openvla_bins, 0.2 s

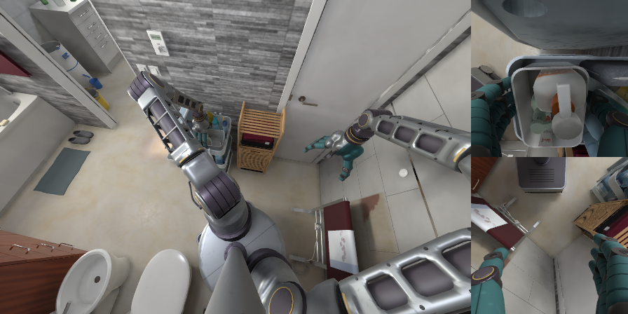R 513 22 889, 0 45 89, -56 -74 37, 202, tips 0 -119 232, 37 116 235, 0 116 235, -37 116 235. L -263 -175 1351, 0 46 89, 18 -87 46, 162, tips 0 99 232, 37 -93 234, 0 -92 234, -37 -91 235. Camera 1923, 0 -45 -89

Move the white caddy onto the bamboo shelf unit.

128 128 128 128 128 128 255 128 128 128 128 128 128 128 128 128 128 128 128 128 126 124 128 128 128 183 128 116 129 128 134 129 128 134 128 128 134 128
